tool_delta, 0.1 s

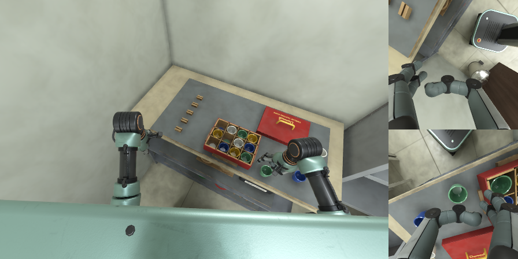R 351 700 215, -1 100 0, -68 -1 74, 20, tips 0 26 98, 12 66 147, -12 59 147. L -201 640 290, 0 100 7, 14 7 -99, 20, tips 0 -26 98, 12 -66 146, -12 -59 147. Base. Camera 1678, 0 85 52, 100 0 0

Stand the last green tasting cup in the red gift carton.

R492463508500500500499t500500500i500500500m500500500 L500500500500500500499t500499501i500500500m500500500 B500500500
